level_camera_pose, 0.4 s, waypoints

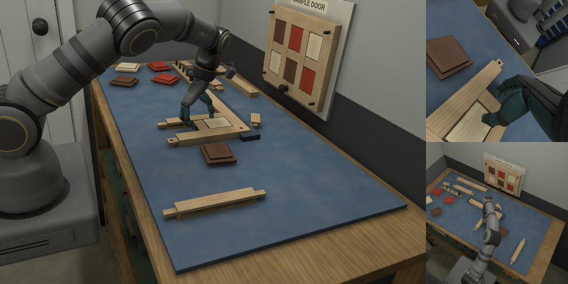R -5 431 878, 34 93 14, -86 37 -35, 44, tips 12 11 105, 18 68 105, 3 68 105. Base. Camera 482, 3 49 87, 100 -6 0
R499608469534593514414537465044t500500500i500500500m500500500 B500500500

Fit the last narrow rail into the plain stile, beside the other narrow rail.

R505604443523597496404523515045t500499500
